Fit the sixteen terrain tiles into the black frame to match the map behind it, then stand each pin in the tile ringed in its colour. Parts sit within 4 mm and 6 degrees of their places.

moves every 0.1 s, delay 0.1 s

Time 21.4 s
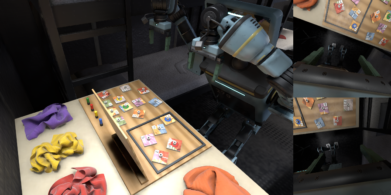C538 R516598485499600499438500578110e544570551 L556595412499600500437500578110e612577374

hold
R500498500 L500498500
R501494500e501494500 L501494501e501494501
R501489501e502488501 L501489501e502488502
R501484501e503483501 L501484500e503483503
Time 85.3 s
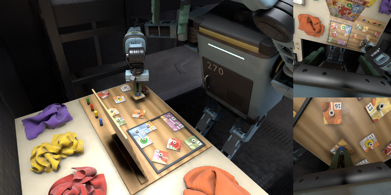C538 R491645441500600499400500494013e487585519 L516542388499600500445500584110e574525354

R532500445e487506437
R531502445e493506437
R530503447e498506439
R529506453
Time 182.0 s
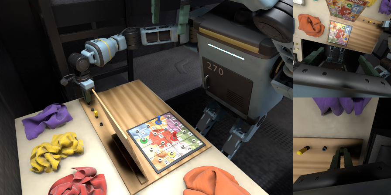C538 R425651435499600500425499567012e481588489 L516542387499600500445500584110e574525354

R501482499
R505480495
R513485489
R524490479
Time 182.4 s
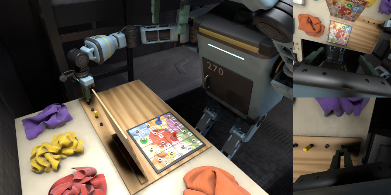C538 R426645434499600500426499567012e481585490 L516542387499600500445500584110e574525354

R534494470e500496499
R541496464e500496494
R544496462e500498489
R545497462e500501485
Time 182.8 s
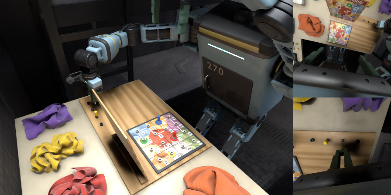C538 R440642423498600500426499567012e481583490 L516542388499600500445500584110e574525354

R544498462e500501481
R544499462e501501477
R544499461e502501474
R544500461
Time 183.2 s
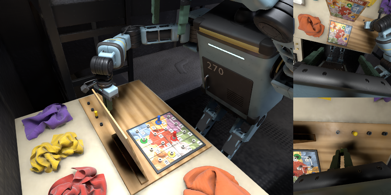C538 R463640404499600499426499567012e481584479 L515542387499600500445500584110e574525354

R544502462
R544502461500499500500
R544504462
R542504464e511501465
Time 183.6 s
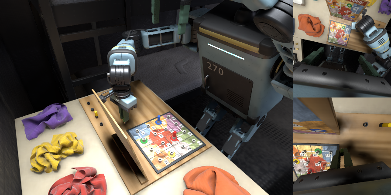C538 R481641389499600499425499566012e483585467 L516542387499600500445500584110e574525354

R538503467e512499467
R528501476
R517501486
R507503494
